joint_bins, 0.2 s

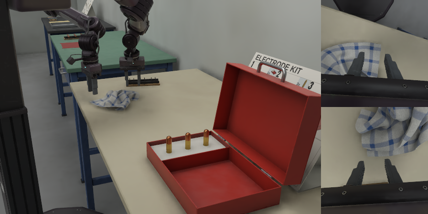R joints 55 -1 -90 56 -58 -27 77, 460 92 876, 8 15 -99, -86 51 0, 42. L joints 38 38 -88 107 -68 -47 147, 265 106 874, 0 0 -100, 4 100 0, 42. Torso joints 916. Base. Camera -304 -1238 1333, 53 77 -35, 82 -57 -1

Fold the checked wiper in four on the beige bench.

123 123 124 113 139 132 118 97 123 126 124 115 146 127 111 97 128 128 128 128
